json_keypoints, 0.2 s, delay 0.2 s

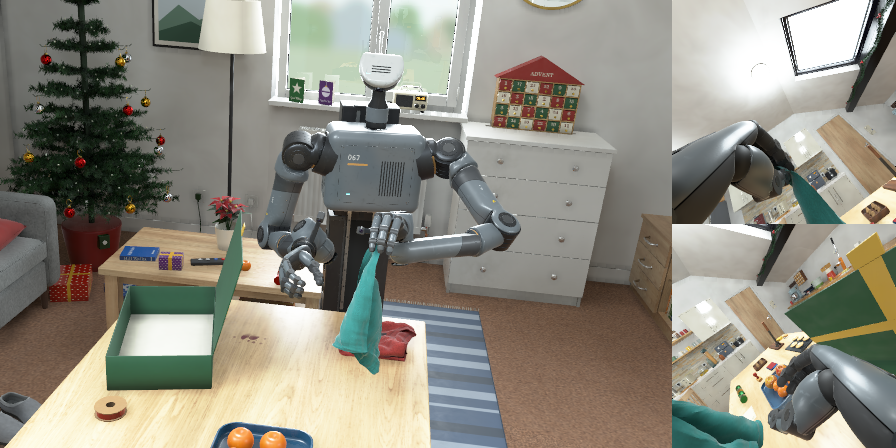R 576 -205 239, 85 44 -29, 46 -89 -1, 31, tips 17 23 124, 26 71 125, 6 71 124, -15 71 121. L 676 -72 371, 86 -30 -41, -39 13 -91, 0, tips 15 -46 121, 24 -53 124, 6 -55 124, -13 -49 121. Base. Camera 2046 -319 917, -94 11 -34, 9 99 7
{"right": {"points": [474.1, -258.6, 273.1, 564.2, -182.6, 238.9, 587.9, -228.3, 238.4], "thumb": [17.0, 22.9, 123.7], "index": [25.7, 70.8, 124.7], "middle": [5.6, 71.1, 124.5], "ring": [-14.7, 70.7, 121.3]}, "left": {"points": [572.8, -35.8, 419.9, 672.4, -70.3, 361.5, 680.2, -72.9, 379.8], "thumb": [14.7, -45.8, 120.5], "index": [24.1, -53.5, 124.2], "middle": [5.6, -54.8, 123.6], "ring": [-12.8, -49.3, 121.1]}, "base": [0.0, 0.0, 0.000]}

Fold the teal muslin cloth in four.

{"right": {"points": [472.8, -258.7, 272.2, 562.2, -181.9, 237.9, 586.3, -227.6, 237.4], "thumb": [17.1, 22.7, 123.7], "index": [25.4, 70.2, 124.7], "middle": [5.6, 71.1, 124.4], "ring": [-14.4, 69.9, 121.3]}, "left": {"points": [572.2, -33.6, 421.7, 670.7, -69.4, 362.5, 678.5, -72.2, 380.6], "thumb": [20.0, -66.4, 109.7], "index": [23.1, -37.9, 117.0], "middle": [5.6, -46.3, 119.8], "ring": [-12.9, -49.7, 121.1]}}
